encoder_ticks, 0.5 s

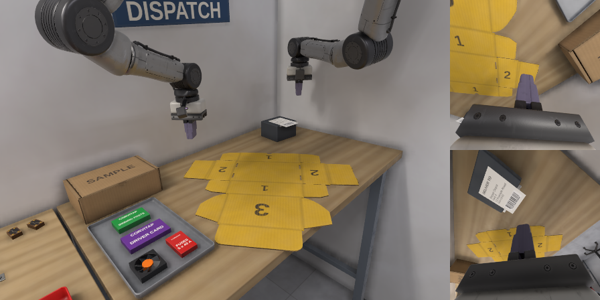R joints 20 2 -32 78 12 -94 31, 478 -68 1069, 0 0 -100, 0 -100 0, 0. L joints -50 24 -9 124 9 -71 17, 73 279 1036, 0 0 -100, 7 100 0, 0. Torso joints 734. Base. Camera -709 28 1321, 90 17 -39, 16 -98 -6
2275,2067,1686,2935,2182,975,2397,0,1476,2322,1950,3458,2146,1245,2247,0,734,0,0,2048

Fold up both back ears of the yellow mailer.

2275,2067,1686,2935,2182,976,2397,0,1477,2322,1949,3458,2146,1244,2247,0,734,18,-14,2075
